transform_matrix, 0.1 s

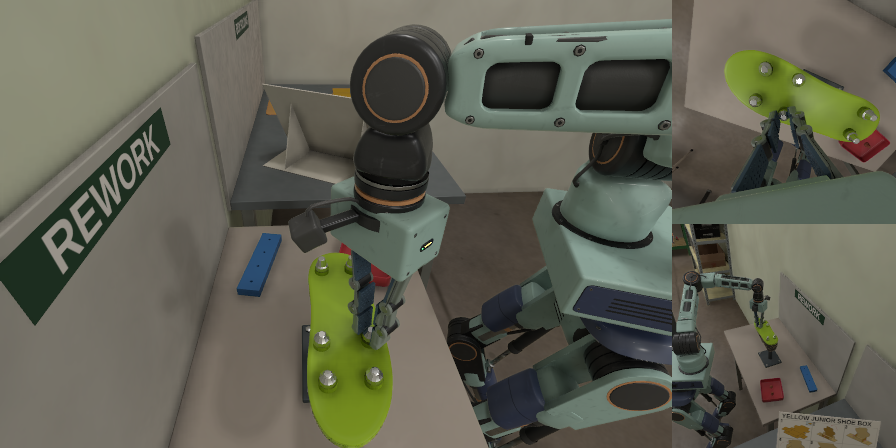R 370 334 234, 0 0 -100, 85 -53 0, 17. Base. Camera 345 608 576, 21 -78 -58, -96 -28 2
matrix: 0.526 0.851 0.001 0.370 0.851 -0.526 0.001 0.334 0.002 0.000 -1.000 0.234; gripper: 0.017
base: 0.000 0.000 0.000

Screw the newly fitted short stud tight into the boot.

matrix: 0.862 0.506 0.002 0.370 0.506 -0.862 0.000 0.334 0.002 0.001 -1.000 0.234; gripper: 0.010
